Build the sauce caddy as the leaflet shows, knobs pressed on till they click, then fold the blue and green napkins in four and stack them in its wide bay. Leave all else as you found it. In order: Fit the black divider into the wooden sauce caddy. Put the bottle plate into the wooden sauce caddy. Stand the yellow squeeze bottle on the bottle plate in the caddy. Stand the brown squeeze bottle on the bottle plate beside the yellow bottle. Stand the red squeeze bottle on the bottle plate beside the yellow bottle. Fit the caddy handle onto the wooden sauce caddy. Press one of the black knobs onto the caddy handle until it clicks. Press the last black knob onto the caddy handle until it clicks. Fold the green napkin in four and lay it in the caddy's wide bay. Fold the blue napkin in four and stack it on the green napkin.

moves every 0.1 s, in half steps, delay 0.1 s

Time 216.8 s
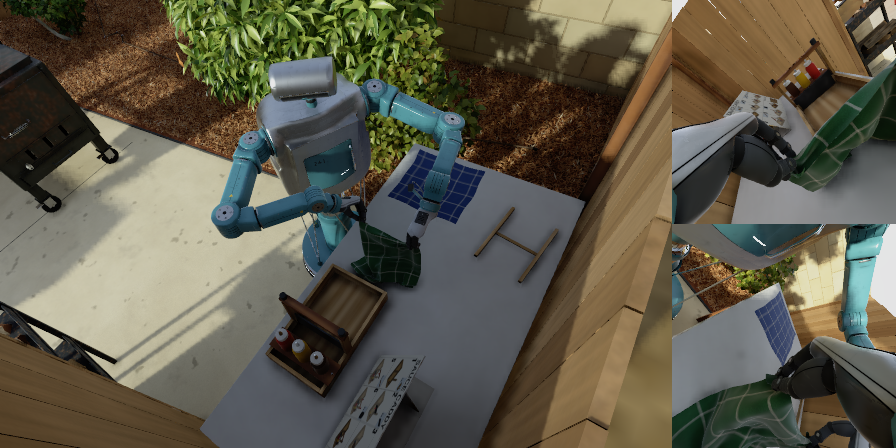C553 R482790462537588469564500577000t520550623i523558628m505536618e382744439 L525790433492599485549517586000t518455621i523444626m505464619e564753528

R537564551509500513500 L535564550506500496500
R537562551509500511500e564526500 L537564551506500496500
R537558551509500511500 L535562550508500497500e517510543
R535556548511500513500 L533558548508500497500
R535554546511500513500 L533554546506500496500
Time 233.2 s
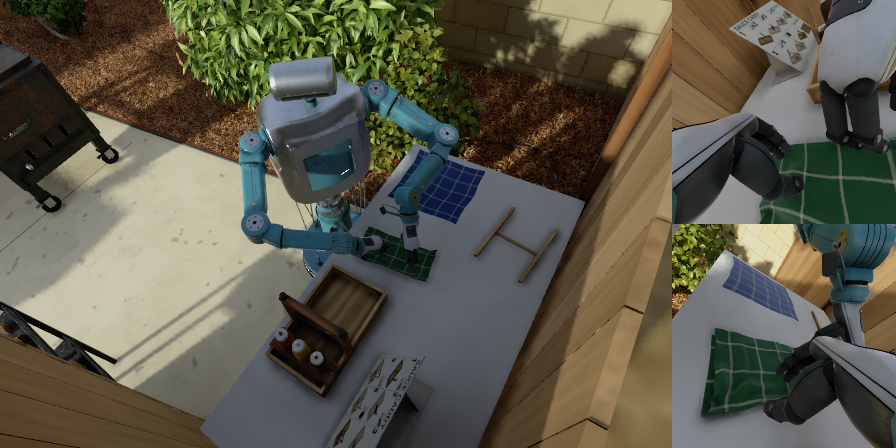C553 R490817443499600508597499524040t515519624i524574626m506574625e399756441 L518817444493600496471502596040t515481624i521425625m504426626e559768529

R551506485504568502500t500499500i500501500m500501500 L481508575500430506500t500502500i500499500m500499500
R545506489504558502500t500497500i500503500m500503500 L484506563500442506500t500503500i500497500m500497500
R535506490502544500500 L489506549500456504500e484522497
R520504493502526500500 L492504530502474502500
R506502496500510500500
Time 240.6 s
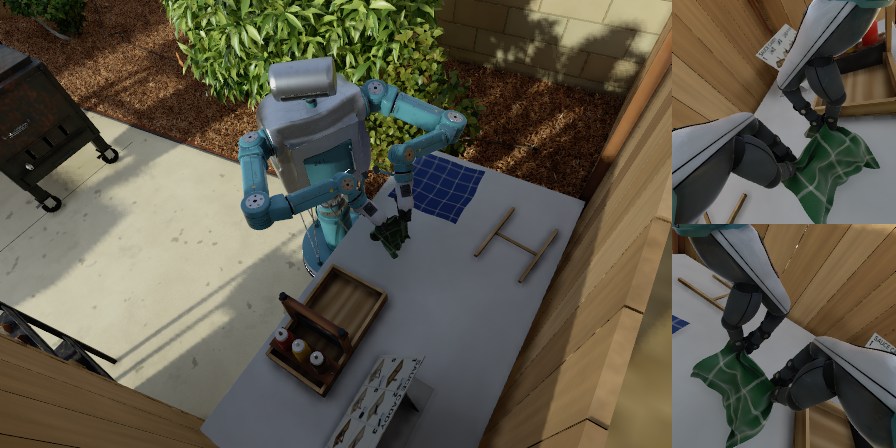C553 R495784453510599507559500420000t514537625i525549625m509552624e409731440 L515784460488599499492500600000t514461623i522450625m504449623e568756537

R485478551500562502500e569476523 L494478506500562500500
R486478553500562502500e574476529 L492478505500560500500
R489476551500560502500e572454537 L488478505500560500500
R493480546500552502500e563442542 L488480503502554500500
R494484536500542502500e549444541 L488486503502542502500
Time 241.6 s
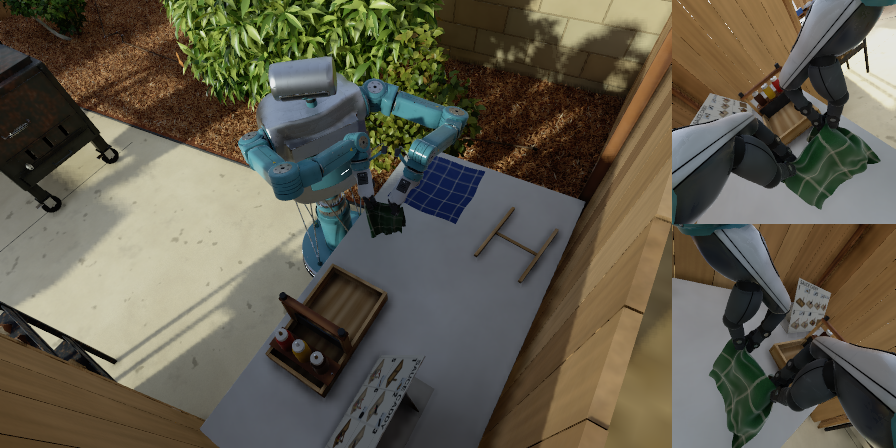C553 R491776470512599499494500400000t514537625i525549625m509553624e431717452 L511776462490599507558500582000t513460623i522450625m504449623e568753534

hold
B507497492
B520491477
B533484460
R497504490502502500500 B543478449
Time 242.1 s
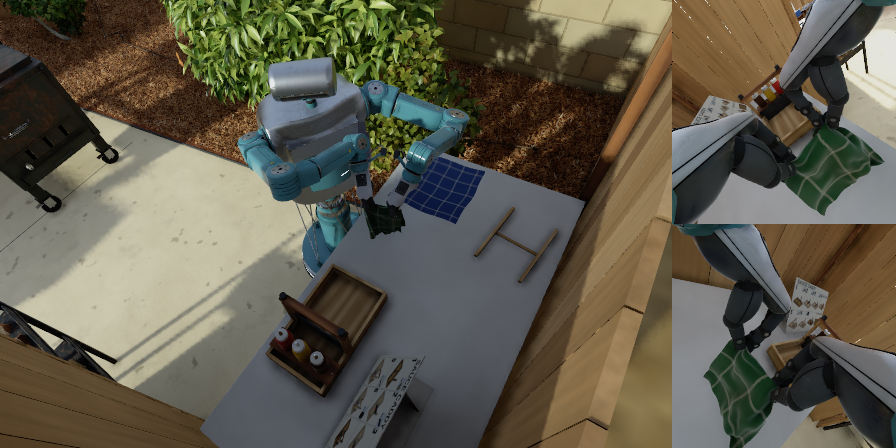C553 R488776462512599498489499401000t514537625i525549625m509553624e424717444 L507776454490599507561501579000t513460623i522450625m504449623e566753518

B548476444
B546477445
Lt506471486 B539481453
B528487466
B513493483
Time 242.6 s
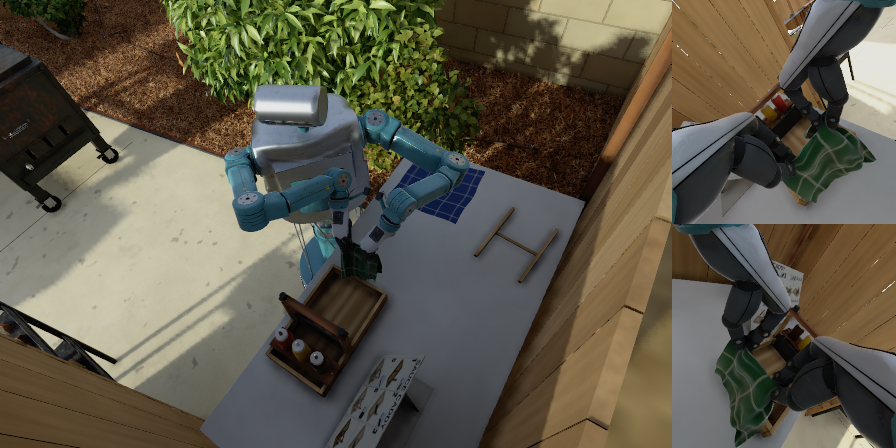C553 R466776427512599497469500405000t514537625i525549625m509553624e402717424 L483777415492599510576500565000t513460623i522450625m504449623e555753469

hold
hold
hold
hold
hold
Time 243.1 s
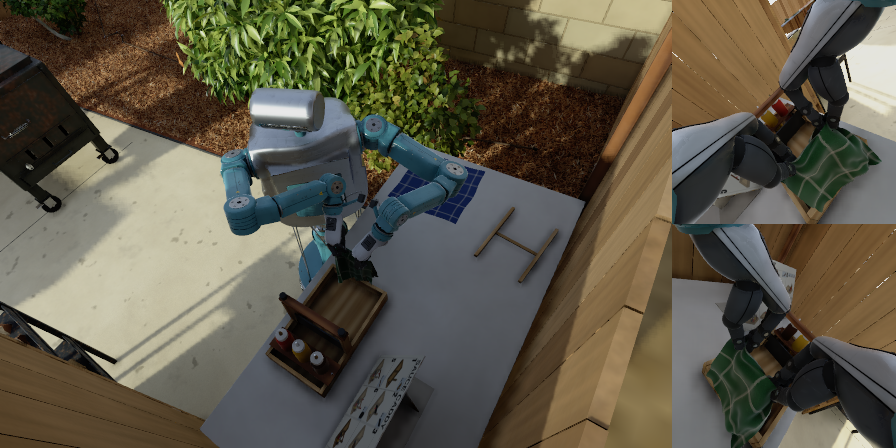C553 R464776425512599496468500405000t514537625i525549625m509553624e401717424 L481776413492599509577500564000t513460623i522450625m504448623e555753468

hold
hold
hold
hold
hold
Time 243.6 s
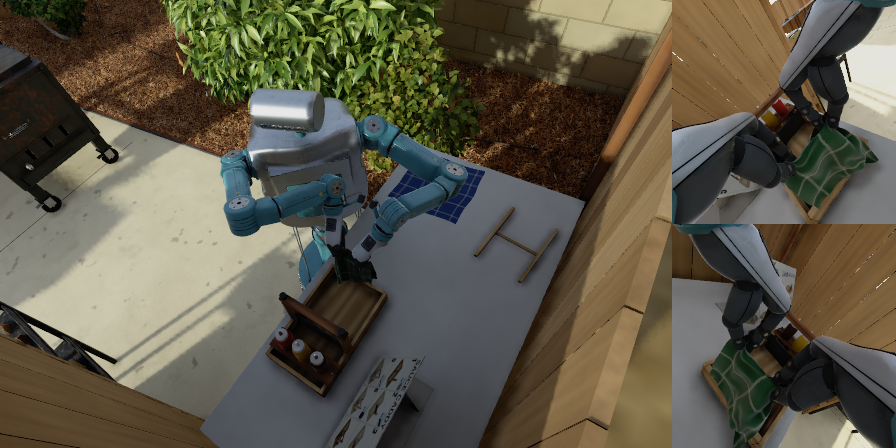C553 R464776425512599496468500405000t514537625i525549625m509553624e401717423 L481776413492599509577500564000t513460623i522450625m504448623e555753468

hold
R500500500 L500500500
hold
hold
hold
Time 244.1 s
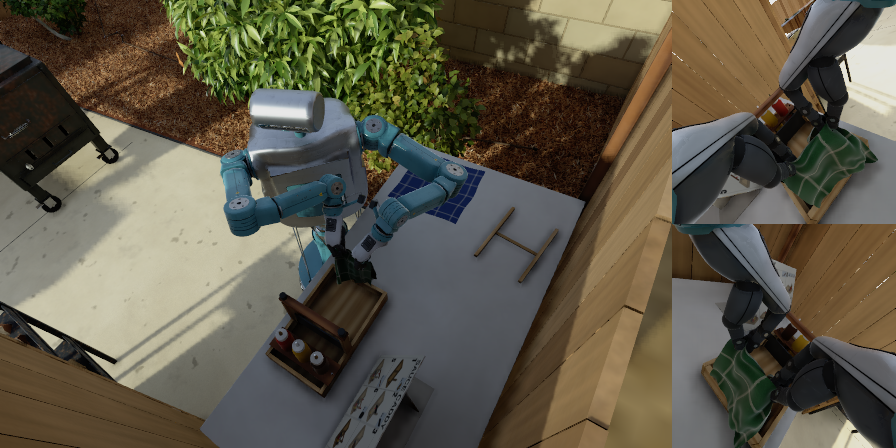C553 R464776425512599496468500405000t514537625i525549625m509553624e401717423 L481776413492599509577500564000t513460623i522450625m504448623e555753468

hold
hold
hold
hold
hold
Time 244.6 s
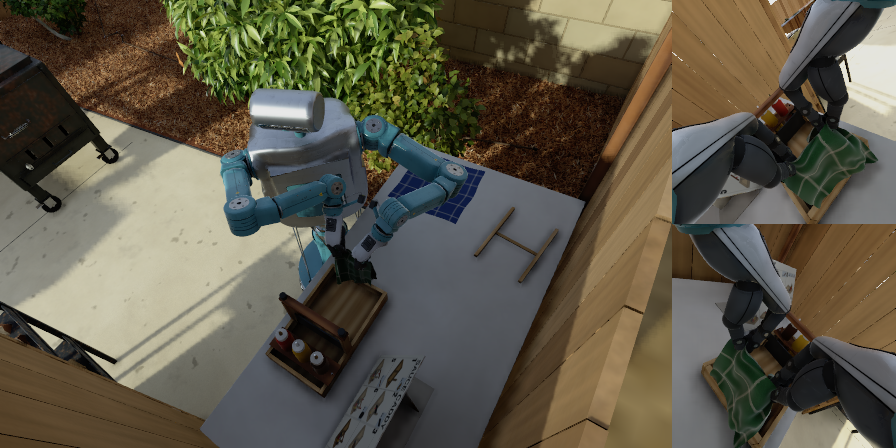C553 R464776425512599496468500405000t514537625i525549625m509553624e401717423 L481776413492599509577500564000t513460623i522450625m504448623e555753468

hold
hold
hold
hold
hold
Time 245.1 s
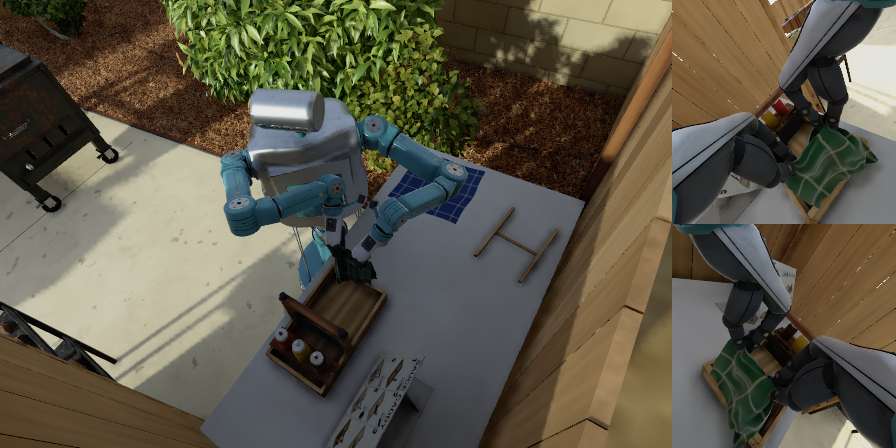C553 R464776425512599496468500405000t514537625i525549625m509553624e401717423 L481776413492599509577500564000t513460623i522450625m504448623e555753468

hold
hold
hold
hold
hold
R513506519 L513508519
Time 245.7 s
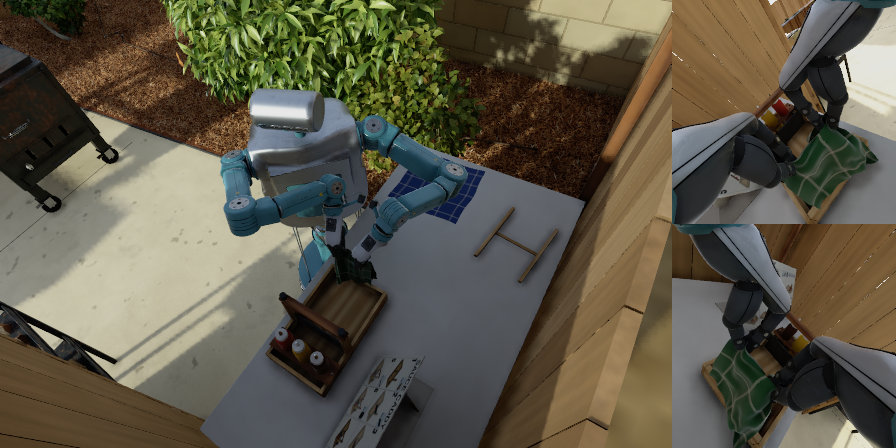C553 R464776425512599496468500405000t514537625i525549625m509553624e401717423 L481776413492599509577500564000t513460623i522450625m504448623e555753468

R527516540 L527516540500498500500
R542524563500498500500 L546524563
R549530575 L553530576
R551542578500498500500 L553542578500498500500
R546552569500498500500 L547552571
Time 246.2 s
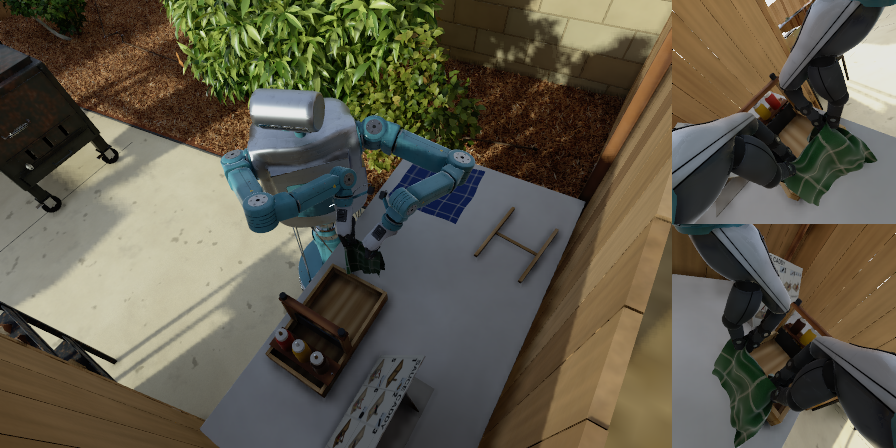C553 R475783440512599496469500405000t514537625i525549625m509553624e417722429 L492783429492599509575501566000t513460623i522450625m504448623e566754487

R527566544e547558519 L531566544
R507572512500498500500e514576499 L509572513
R483560477e477578478 L485562477
R467540452e448566465 L467540452
R454520435e429556459 L456520435
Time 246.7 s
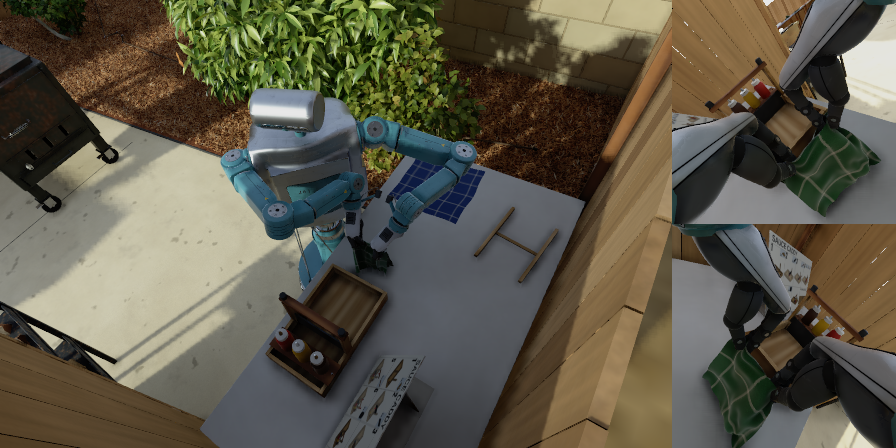C553 R475798441511599496470500405000t514537625i525549625m509553624e419739428 L492799430492599509575500566000t513460623i522450625m504448623e566759490

R447506426e418530461 L451506429
R445500422e418498465 L449498426
R447500424e420476469 L449498426
R447506424e423480475 L449504426
R449512426e427488481 L451512427
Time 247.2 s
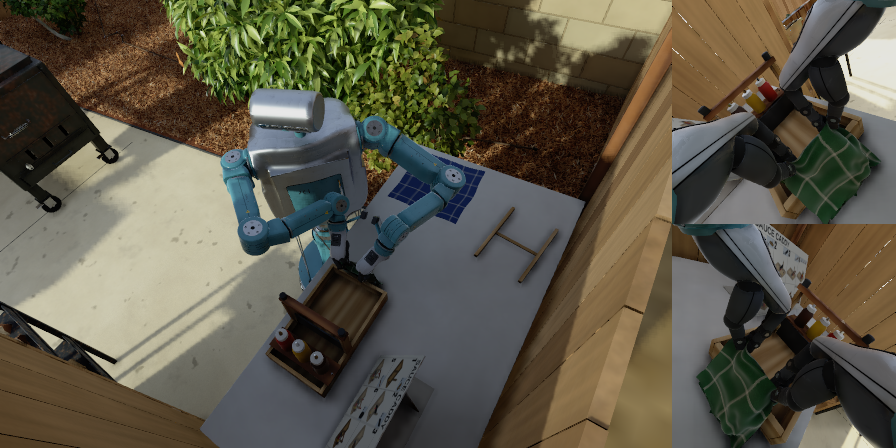C553 R462800422511599496470500405000t514537625i525549625m509553624e398739420 L479800410492599510575500566000t513460623i522450625m504448623e552764470

R454518435 L454520435
R460524443 L462524443
R467528452 L469528454
R471530458 L473530460
R471538458 L471538458
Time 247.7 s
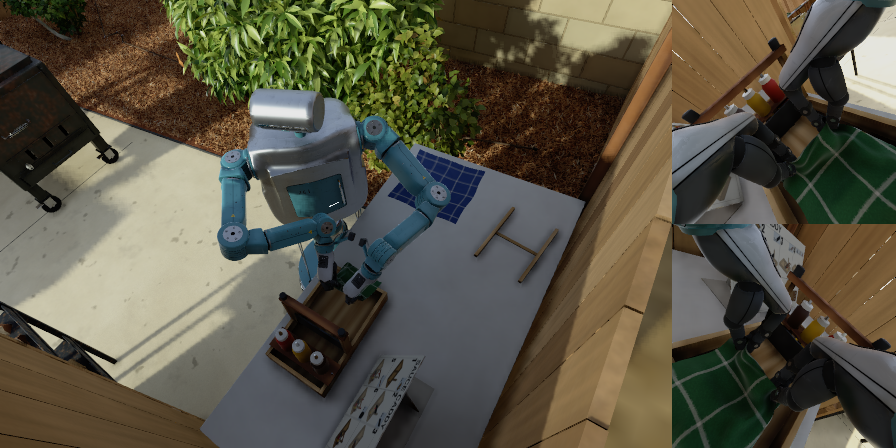C553 R452806408511599496470500405000t513537625i525549625m509553624e385741418 L469806396492599510575500566000t513460623i522450625m504448623e539767459

R467548454 L469546454
R467552454 L469552456
R471552460 L473552460
R476548466 L478548466
R480542473 L482540473
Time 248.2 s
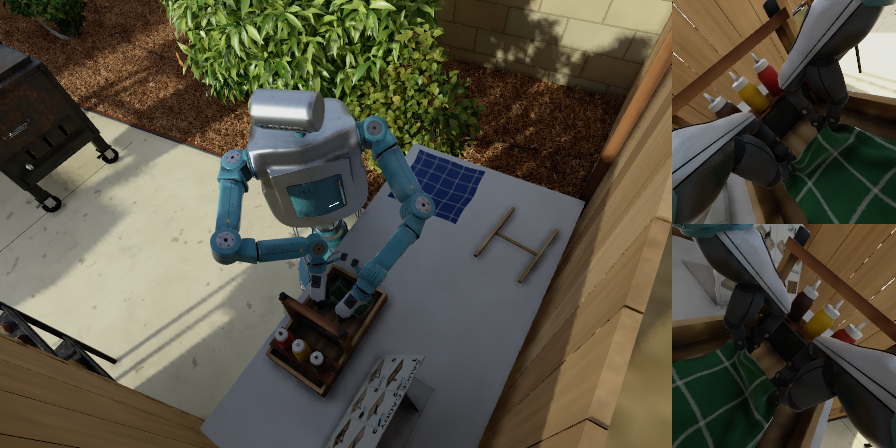C553 R444819397511599497470500405000t513537625i525549625m509553624e377747418 L461819385492599510575500566000t513460623i522450625m504448623e525771454

R489526483 L489524483
hold
R500502500
hold
hold
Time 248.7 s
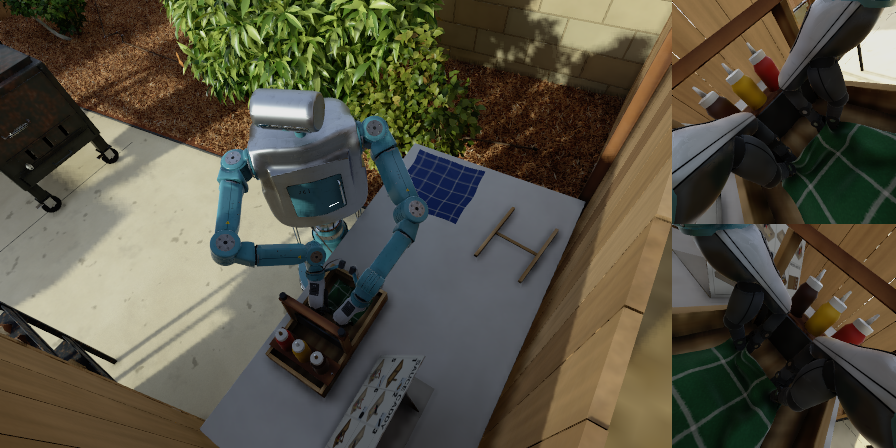C553 R443822395511599496470500405000t513537625i525549625m509553624e376749418 L460822383492599509575500566000t513460623i522450625m504448623e522772453

R505480512 L509480511
R514460525 L521460521e540482509
R522444535 L528444530e553476514
R525440542 L532440536
R527442546 L535442542
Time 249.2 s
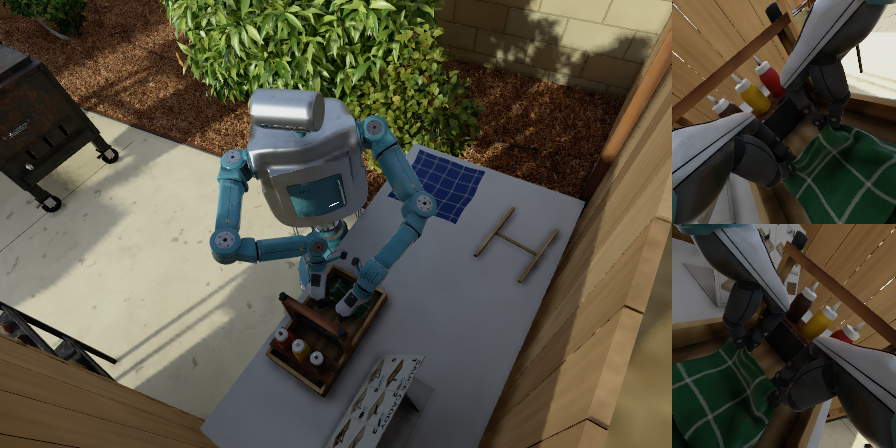C553 R447812401512599496470500405000t514537625i525549625m509553624e379745418 L464812389492599509575501566000t513460623i522450625m504448623e532768456

R529446548 L537446547
R529454546 L535454544
R523466540e528482500 L530462536
R513482523e518486501 L519478519
R503492508
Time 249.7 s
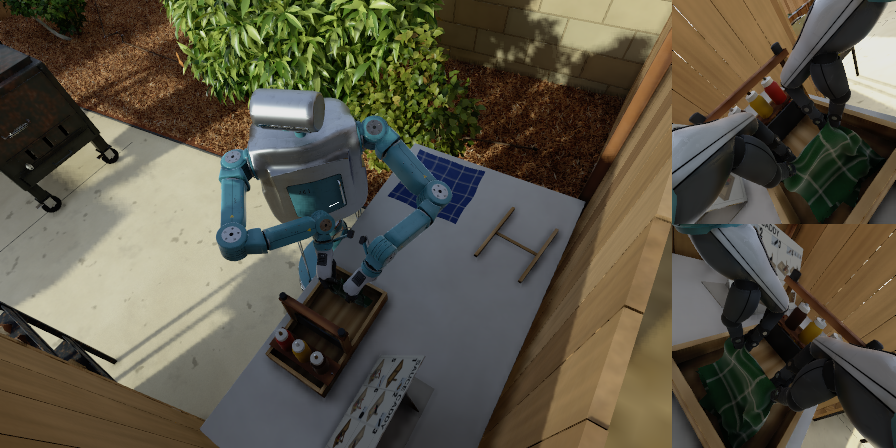C553 R453801411512599496470499405000t514537625i525549625m509553624e387740418 L471801399491599508575501566000t513460623i522450625m504448623e543765461

hold
hold
hold
hold
R503478508 L510476507
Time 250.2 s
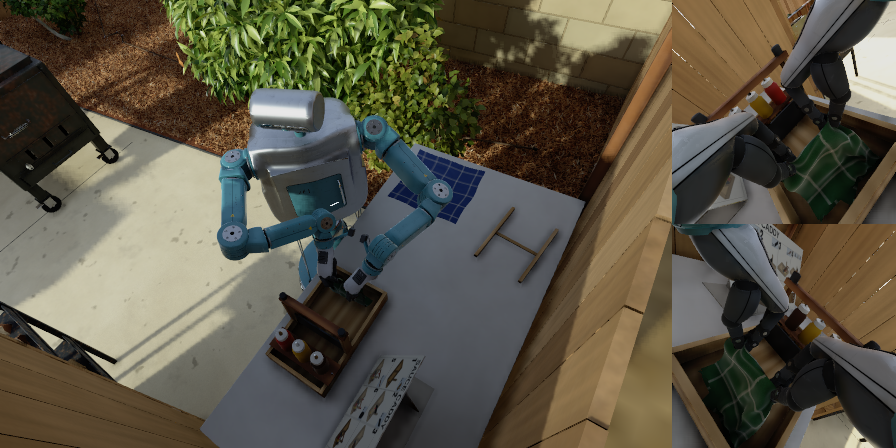C553 R453801411511599496470500405000t514537625i525549625m509553624e387740418 L471801399491599509575501566000t513460623i522450625m504448623e543764461

R511456517 L515452515
R515444521e516462501 L519442519
R513448519e516446503 L515448519
R507466511e508456503 L509466511
Re502480502
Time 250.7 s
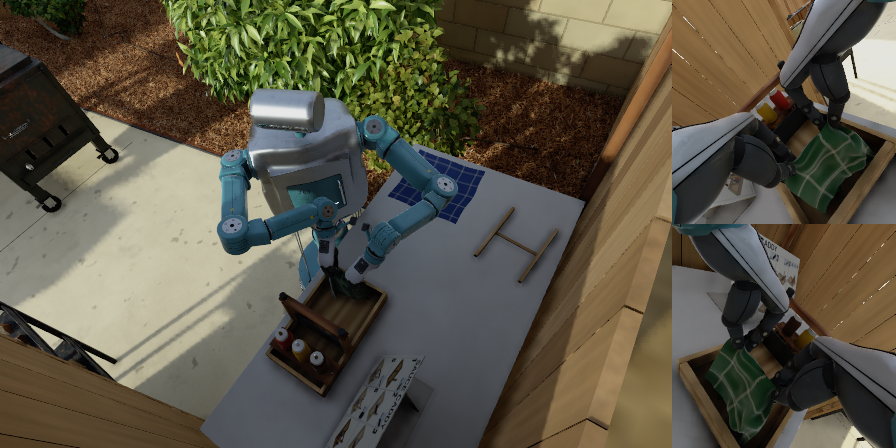C553 R456789415511599496470499405000t514537625i525549625m509553624e391731419 L474789403492599508575501566000t513460623i522450625m504448623e547760463

hold
hold
hold
L504500498
hold
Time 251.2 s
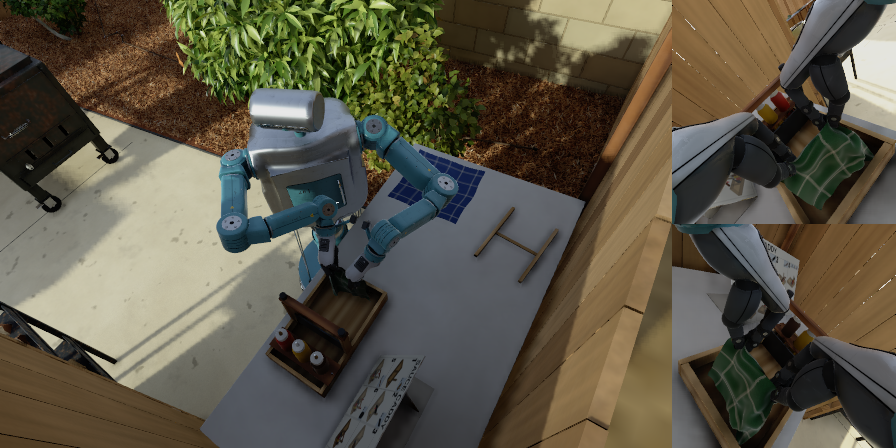C553 R456789415511599496470500405000t514537625i525549625m509553624e391730419 L474789403492599509575501566000t513460623i522450625m504448623e547759463

hold
hold
hold
hold
hold
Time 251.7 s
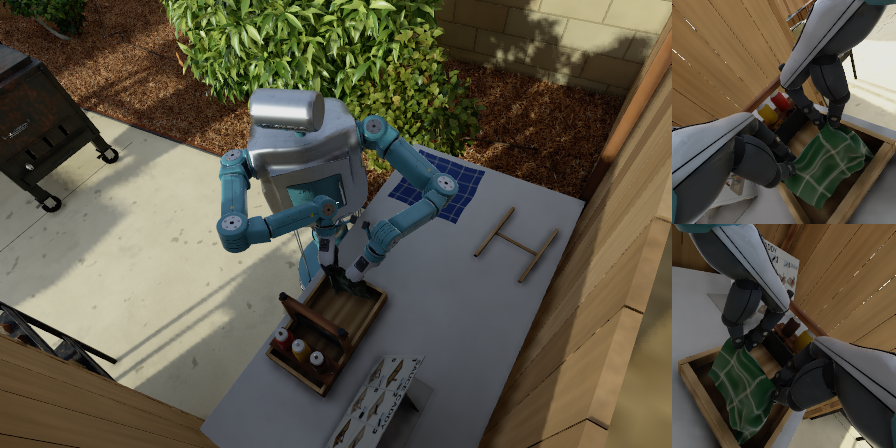C553 R456789415511599496470500405000t514537625i525549625m509553624e391730419 L474789403491599509575501566000t513460623i522450625m504448623e547759463

hold
hold
hold
hold
hold
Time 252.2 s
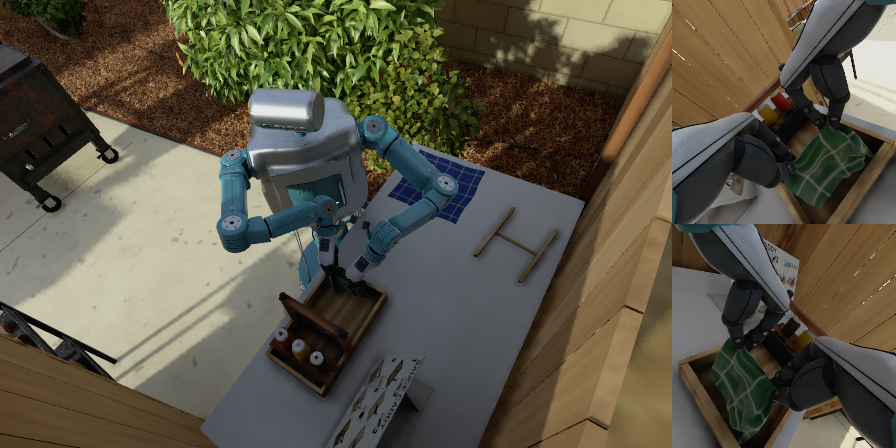C553 R456789415511599496470500405000t514537625i525549625m509553624e391730419 L474789403491599509575501566000t513460623i522450625m504448623e547759463

hold
R500520502 L504520500
R500538502 L504538500
R496548496 L500548494
R489548487 L493548486
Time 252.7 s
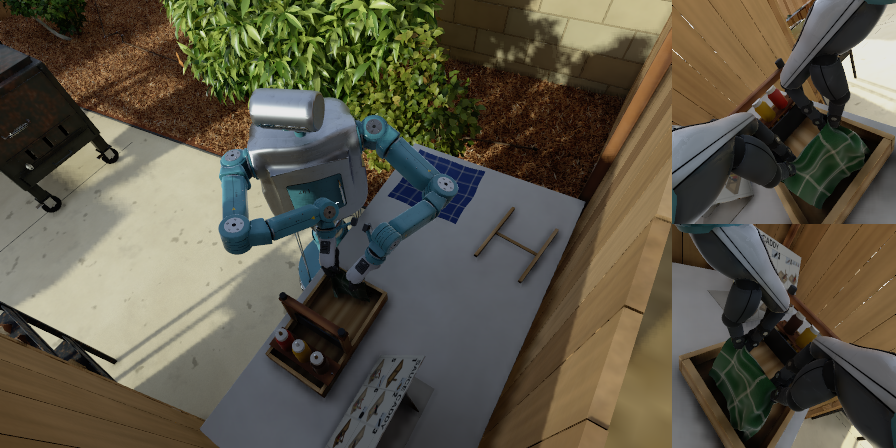C553 R456795415511599496470500405000t514537625i525549625m509553624e391734418 L474795403491599509575500566000t513460623i522450625m504448623e547762464

R480548473 L482546473
R472546462 L475544460
R469544456e462514496 L473544456
R469544456e466516498 L473544456
R469546460e466518498 L475546458
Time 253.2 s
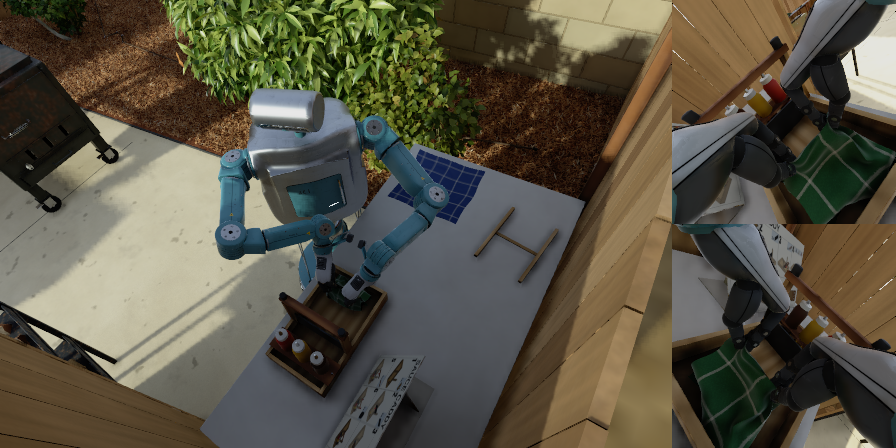C553 R450806406511599496470500405000t514537625i525549625m509553624e384739418 L468807394492599509575500566000t513460623i522450625m504448623e537767458

R470550462e470520500 L475548460
R472550462e474522500 L476550462
R474550466e478520501 L478548465
R476548470e480520501 L480546469
R480538475 L484538473
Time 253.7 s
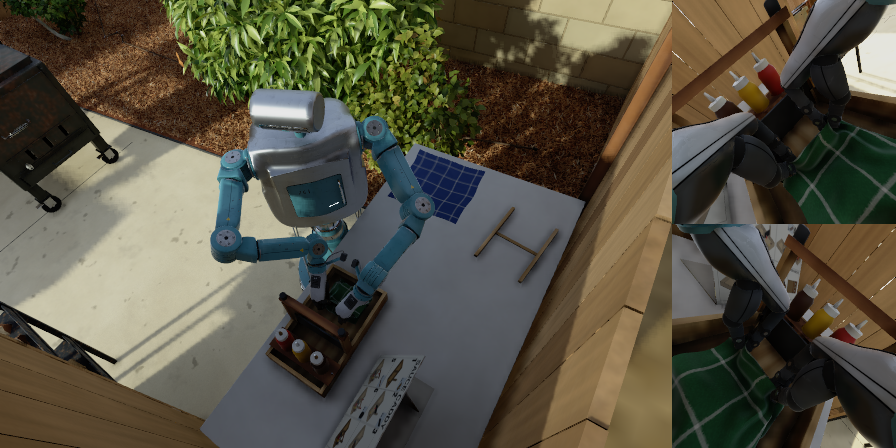C553 R444819397511599496470500405000t514537625i525549625m509553624e378744418 L461819385492599510575500566000t513460623i522450625m504448623e525771453

R487524485 L491522483
hold
L502502498
hold
hold
R496506498t505531486i495486494m496489494 L502504498t505474488i497521490m500505498
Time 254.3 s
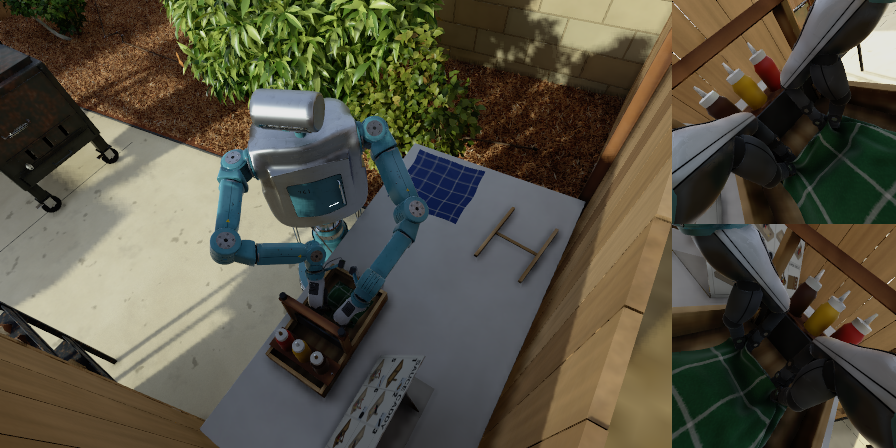C553 R442822395511599496470500405000t514537625i525549625m509553624e377746418 L460822383492599509575500566000t513460623i522450625m504448623e522772453

R496508496t503516493i498499499m497497497 L500506496t504488495i499507496m500498500
R494508496t503498499i501510500m499508501 L498506494t502505500i500491500m500490501
R492508495t504492500i503514501m501512502 L501504492t502511501i499485500m500487502
R493506491t502489501i502514500m500512502 L497502492t502513502i499485500m500489502
R493504489i501509499m500506501 L493502489t501509501i499490500m500495501
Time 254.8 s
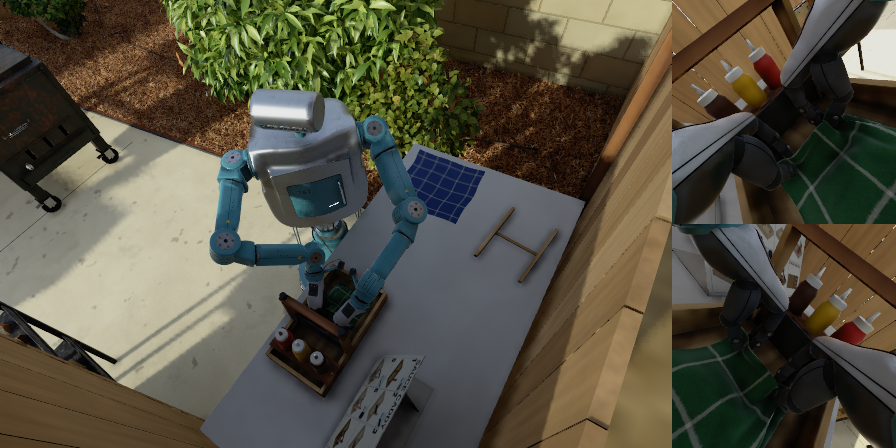C553 R441823394511599496470500405013t515534624i523560626m507562625e377747418 L460823382492599509575500566013t515467624i521440625m504438625e521772452

R491502487t500497500i501503499 L489502487t500503500i500497500
R491500485i500500499 L489500487i500501500
R491494483m500499499 L489494485t500499500
R491486485 L491486487
R496472496 L496470496
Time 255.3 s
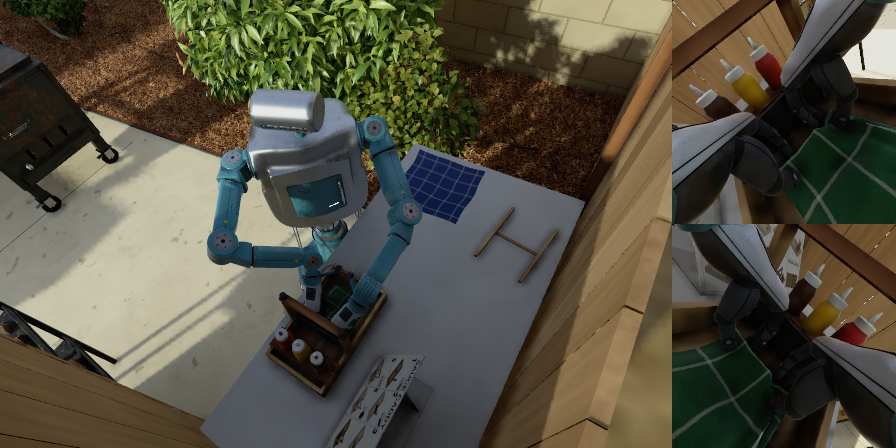C553 R439823390511599496470500405022t515529624i524565625m506565625e374746418 L457823378492599509575500566021t515472624i521435625m504435626e516770450

R502456504t500499500i500501500m500501500 L502454502t500501500i500499500m500499500
R507438512e496462498 L511440511m500498500e532472498
R511430523t500496500i500503500m500504500e500456498 L521430519t500503500i500497500m500497500
R517422539i500504500m500504500e506454498 L532422528t500504500i500496500m500496500
R521418553e514456501 L542420537t500503500i500498500m500498500
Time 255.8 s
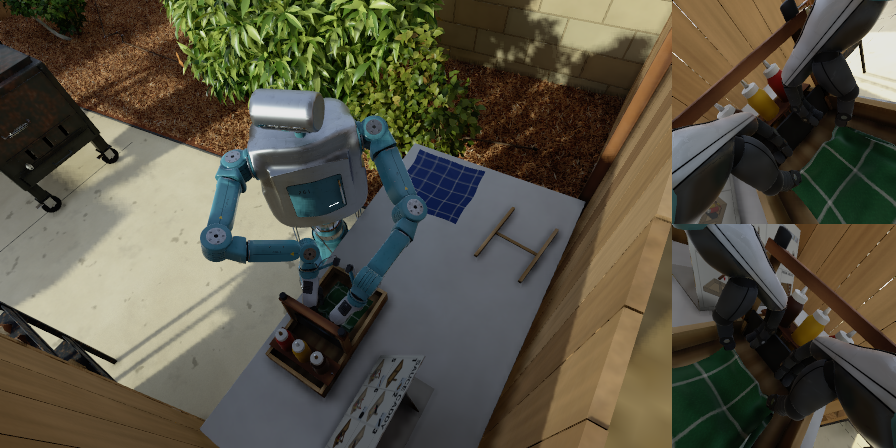C553 R440808394512599496470500405026t515526624i524567625m506567625e374737418 L460808381492599508575501566025t515473624i521433625m504433625e525764450

R524414560t500495500i500505500m500505500e520454501 L547414541t500506500i500494500m500494500
R524414564t500497500i500503500m500503500e524454502 L551412545t500502500i500498500m500498500
R524418562t500493500i500506500m500507500e530454504 L551418543t500507500i500493500m500493500
R522422556t500497500i500502500m500503500e528454506 L546424539t500502500i500498500m500498500
R517438543t500494500i500505500m500505500e525448510 L534438530t500506500i500494500m500494500
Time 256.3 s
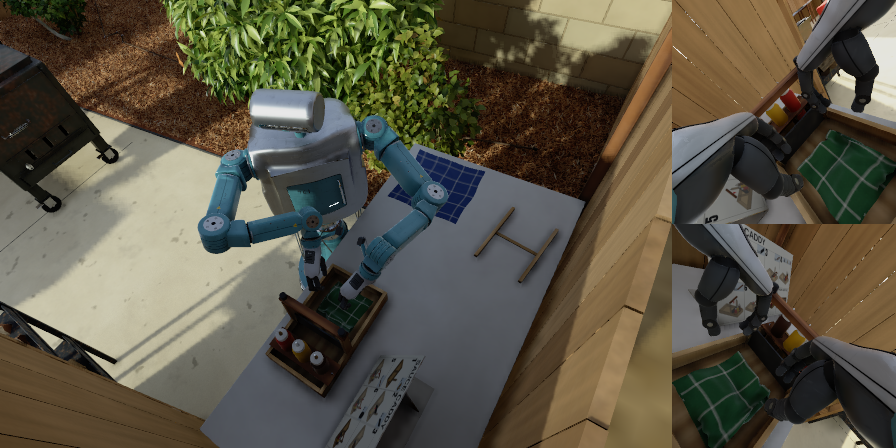C553 R446786409512599496470499405040t515520624i524574625m507574625e380724419 L473786392492599508575501566038t515480624i521426625m504426626e541756456

R512458531e519448511 L525456522
R507478516m500503500e513466509 L513476511
hold
R500500500
hold
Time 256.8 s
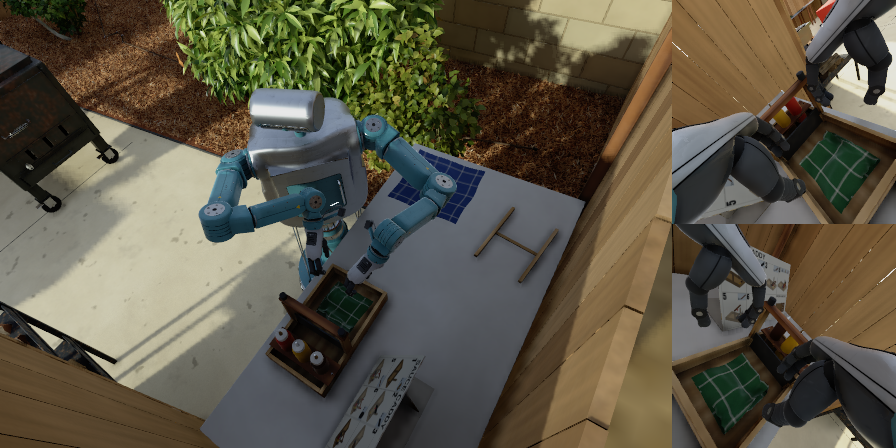C553 R449778415511599496470500405048t515515624i524578625m507578625e383717420 L477778396492599509575501566047t515484624i521422625m504422626e544753458

hold
L502500500 B497502503
B490508511
B481515522
B471523533
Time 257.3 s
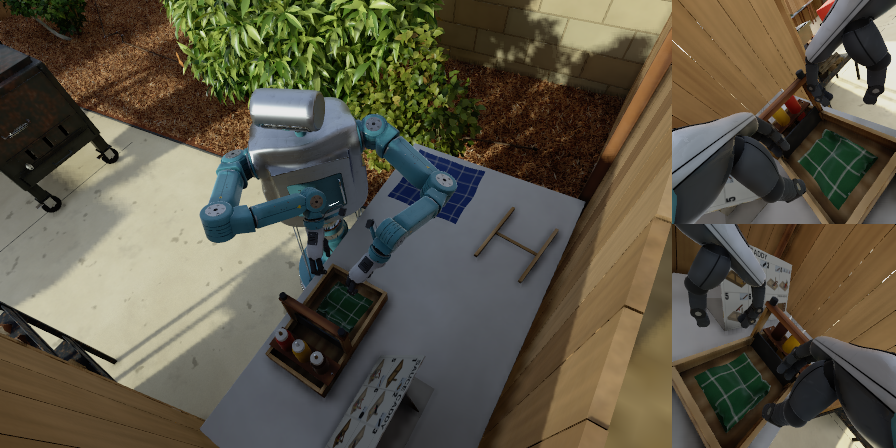C553 R452779418512599497472500404048t515515624i524578625m507578625e388717423 L481779399492599509574500567047t515484624i521422625m504422626e549753466

B462529543
B456534550
B452536554
B450537556
B451536555
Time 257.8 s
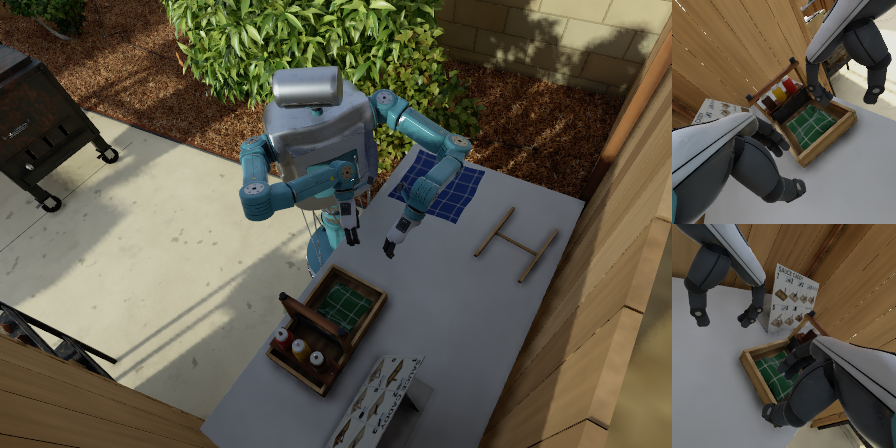C553 R483778449512599499490500401048t515515624i524578625m507578625e420717444 L515778436490599507561500580047t515484624i521422625m504422626e569753517

B455534551
B460530546
B467525538
B476519528
B486511516
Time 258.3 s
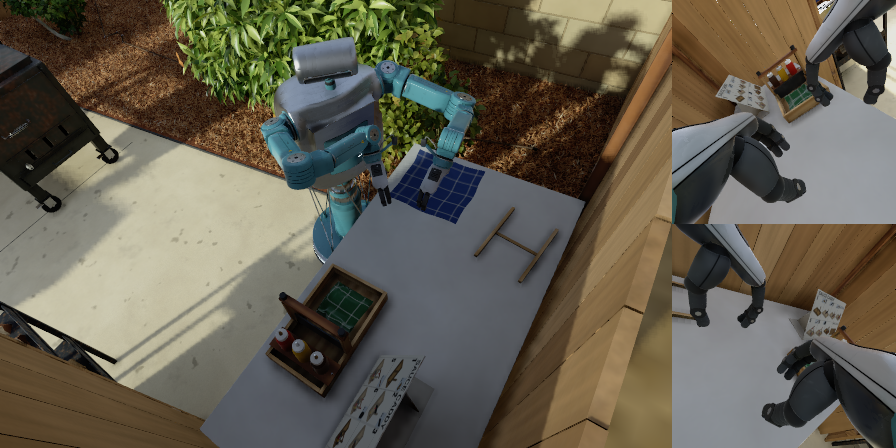C553 R506778485512599500507500400048t515515624i524578625m507578625e444717466 L540778478489599505546501589047t515484624i521422625m504422626e579753562

hold
hold
hold
hold
hold
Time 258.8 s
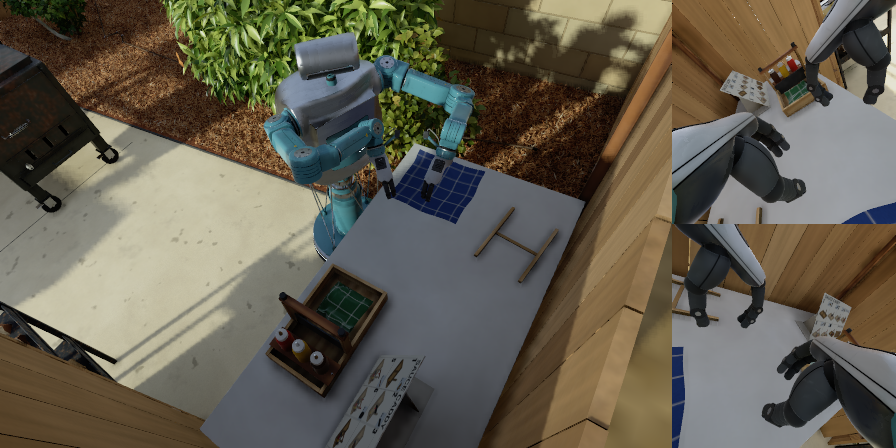C553 R507778488512599501509500400048t515515624i524578625m507578625e445717467 L541778481489599505544500590047t515484624i521422625m504422626e579753564

hold
hold
R512508505498484500500 L517516511500502498500
R523518512498464500500 L538532527498504498500
R535528516498446502500 L559552542498504496500
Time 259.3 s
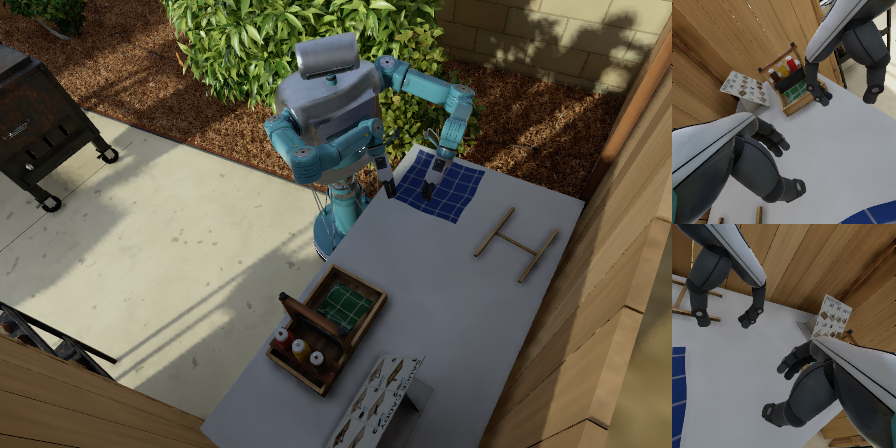C553 R509779489512599501517499401048t515515624i524578625m507578625e445718467 L544780483490599505545500589047t515484624i521422625m504422626e581755568

R543534517496434502500 L573566551496506496500
R547538519496426500500e489516491 L582574558496508496500
R549538521496424500500 L586576560498508494500
R548538525496424500500 L588578560498508494500
R546540529496426500500 L586578560496508494500
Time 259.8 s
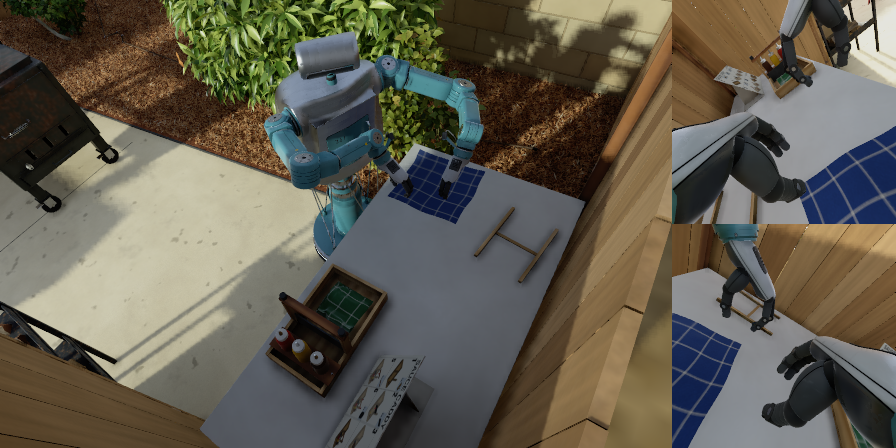C553 R521789494508600504571497430048t515515624i524578625m507578625e443724465 L564798497495600503550500586047t515484624i521422625m504422626e585761587

R542540535496424500500e502522496 L588578560496506494500
R537540545496424500500e514518503 L584578558498506494500
R530540556496424500500e523510510 L565578546498506494500
R526542568498424500500 L544578531498504496500
R519542581498424500500 L521562515
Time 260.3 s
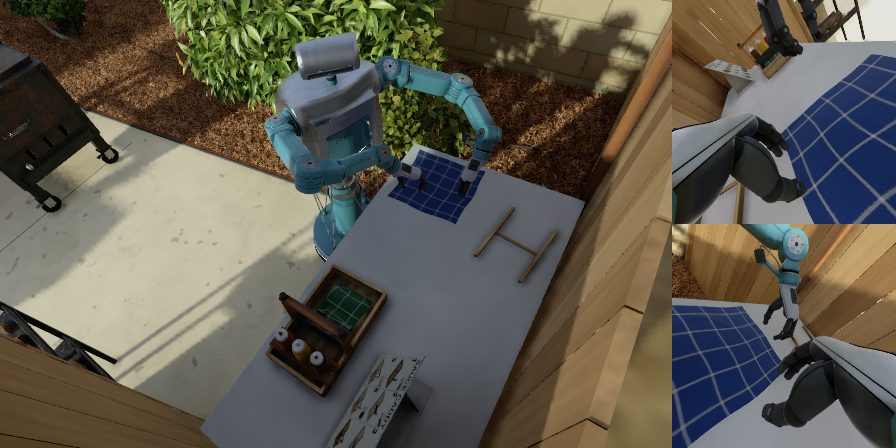C553 R530799506504600504600496491048t515515624i524578625m507578625e448728467 L585819511499600500555500583047t515484624i521422625m504422626e584766598

R514546591496426500500 L506544504
R509546601496426500500e562514538 L500530500
R505546609496424502500e563532542 L500524500
R503546614496424502500e556572540 L500512500
R503546610496428500500e543610541
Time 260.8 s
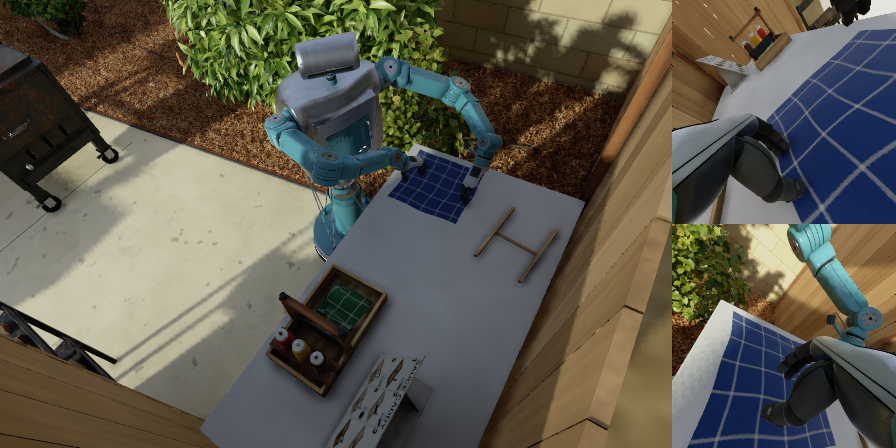C553 R533812531500600502582499557048t515515624i524578625m507578625e464736477 L586828512500600500556501583047t515485624i521422625m504422625e583769597

R502554586498444500500e527620540
R500560556498462500500e514606537
R500554526500480500500e500580526
R501540508e491556515 Lm500499500
R502530498e489540507
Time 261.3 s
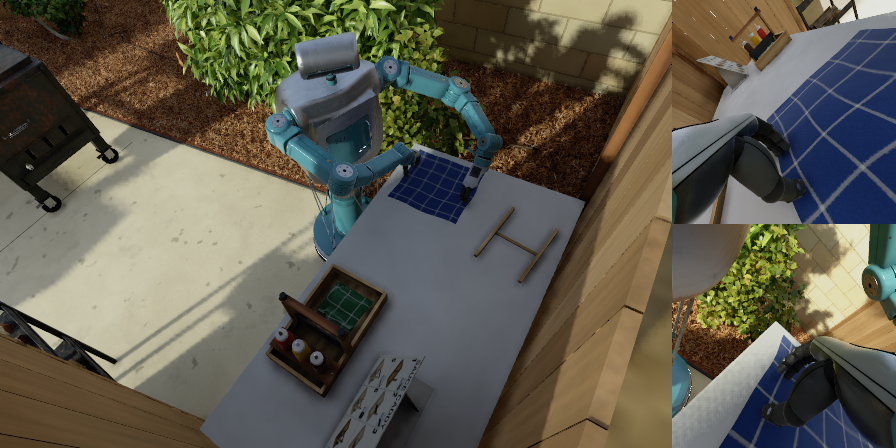C553 R533825548499600500556500583048t515515624i524578625m507578625e467761485 L586828512500600500556500583047t515485624i521422625m504422625e583769597

R500524498e492528505
Re496514502 L500508500
hold
Lm500499501
R500506498
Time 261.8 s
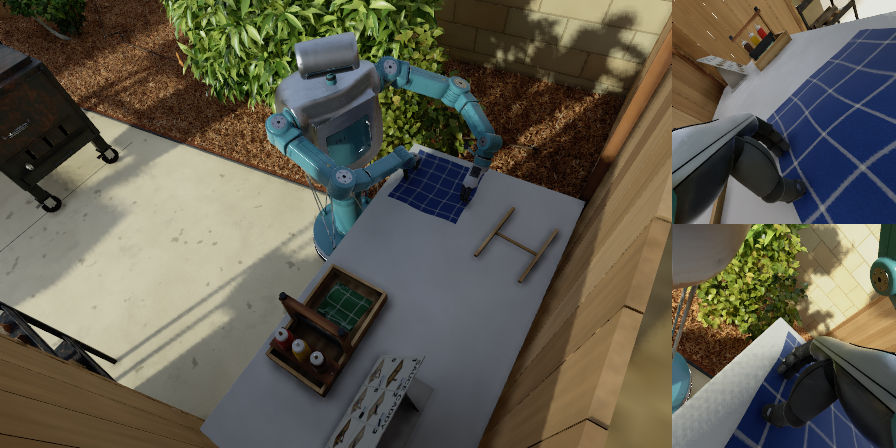C553 R533828548500600500556500583048t515515624i524578625m507578625e466764486 L586828512500600500556500583048t515485624i521422625m504422625e583769597

Ri500501501m500500501
Rt500501501 Li500499500
Rm500501501 Lt500500501m500498501
R500508498498500500500t500506500i500495500m500495500 Lt500495500i500505500m500505500
Ri500494500 Li500505500
Ri500494500m500495500 Lt500495500i500505500m500505500
Rt500505500i500493500m500495500 Lt500495500i500505500m500505500
Rt500504500i500493500m500495500 Li500505500m500505500
